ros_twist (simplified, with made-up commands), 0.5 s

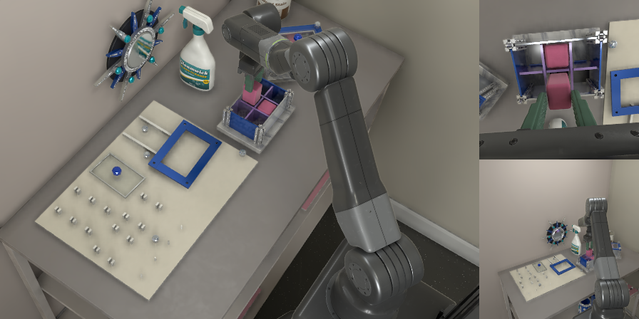R 594 -347 149, 0 0 -100, -3 100 0, 35. Base. Camera 78 642 1445, 26 -49 -83, -82 -57 8

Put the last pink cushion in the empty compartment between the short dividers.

twist: {linear: {x: 0.000, y: 0.000, z: -0.092}, angular: {x: 0.00, y: 0.00, z: 0.00}}
gripper: {position: 0.033}
cmd_vel: {linear: {x: 0.000, y: 0.000}, angular: {z: 0.000}}
